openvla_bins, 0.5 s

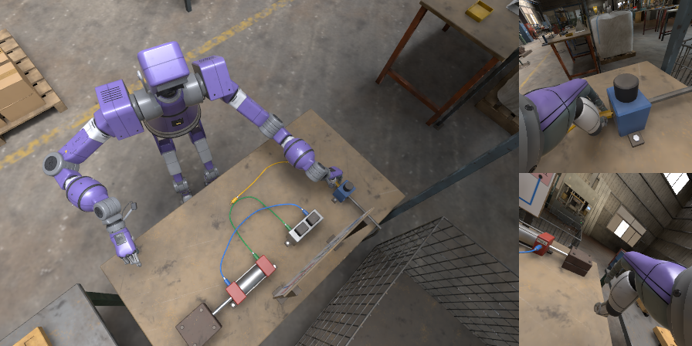R -460 320 1161, 12 71 70, 42 60 -68, 29, tips 15 17 124, 15 77 125, 6 44 74, -10 41 66. L 368 59 1477, 21 63 75, -72 62 -31, 0, tips 9 -46 119, 14 -69 126, 6 -45 63, -10 -43 56. Base. Camera 1404, 6 -40 -92

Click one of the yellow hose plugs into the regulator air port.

128 128 128 128 128 128 76 128 128 128 128 128 128 128 128 128 128 128 128 127 129 127 128 128 128 0 129 128 129 128 128 128 128 128 128 128 128 128 128 128 128
